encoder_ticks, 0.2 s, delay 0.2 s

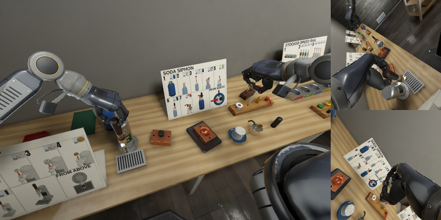R joints 107 85 -71 109 89 -58 -18, 420 -458 377, 27 -20 -94, 94 27 21, 9, tips 17 30 106, 18 62 108, 6 45 64, -10 42 58, -22 41 52. L joints 35 86 -77 85 114 -80 -53, 450 55 321, 0 1 -100, 24 97 1, 25, tips 15 -27 124, 24 -66 125, 6 -66 125, -10 -41 58, -21 -40 52. Torso joints 668. Base. Head -17 49. Camera 107 -24 727, 63 -20 -75, -30 -95 0
3261,3012,1235,3293,3064,1390,1848,9,17,30,106,18,62,108,6,45,64,-10,42,58,-22,41,52,2444,3028,1170,3019,3349,1133,1440,25,15,-27,124,24,-66,125,6,-66,125,-10,-41,58,-21,-40,52,668,0,0,2048,1851,2602

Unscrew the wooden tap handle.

3260,3011,1233,3292,3061,1392,1848,5,17,32,105,19,57,106,6,45,64,-10,42,58,-21,41,52,2556,3140,1072,3254,3130,1417,2082,10,17,-41,120,22,-56,122,6,-59,122,-10,-42,57,-21,-41,51,669,0,0,2048,1853,2601
